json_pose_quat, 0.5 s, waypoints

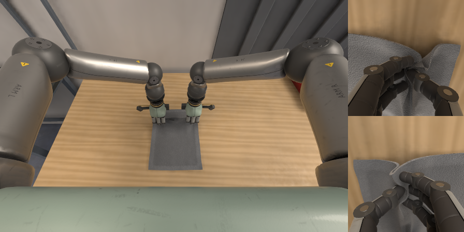R 519 -92 860, 0 0 -100, -100 -1 0, 3, tips 0 -11 145, 23 0 145, 0 10 147, -23 -1 146. L 514 76 859, 0 0 -100, 100 1 0, 2, tips 0 11 145, 23 2 145, 0 -9 148, -23 -2 145. Base. Head 0 57. Camera 126 0 1508, 54 0 -84, 0 -100 0
{"right": {"position": [0.519, -0.092, 0.860], "rotation": [0.000, 0.712, -0.702, 0.000], "gripper": 0.003, "thumb": [0.000, -0.011, 0.145], "index": [0.023, 0.000, 0.145], "middle": [0.000, 0.010, 0.147], "ring": [-0.023, -0.001, 0.146]}, "left": {"position": [0.514, 0.076, 0.859], "rotation": [0.000, 0.702, 0.712, -0.001], "gripper": 0.002, "thumb": [0.000, 0.011, 0.145], "index": [0.023, 0.002, 0.145], "middle": [0.000, -0.009, 0.148], "ring": [-0.023, -0.002, 0.145]}, "base": [0.000, 0.000, 0.000], "head": [0.000, 1.000]}

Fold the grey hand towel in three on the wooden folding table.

{"right": {"position": [0.510, -0.093, 0.892], "rotation": [0.001, 0.711, -0.703, 0.000], "gripper": 0.000, "thumb": [0.000, 0.000, 0.140], "index": [0.023, -0.001, 0.144], "middle": [0.000, 0.003, 0.145], "ring": [-0.023, -0.006, 0.144]}, "left": {"position": [0.504, 0.076, 0.892], "rotation": [-0.001, 0.702, 0.712, -0.002], "gripper": 0.000, "thumb": [0.000, 0.000, 0.140], "index": [0.023, 0.003, 0.145], "middle": [0.000, -0.001, 0.144], "ring": [-0.023, 0.001, 0.144]}}
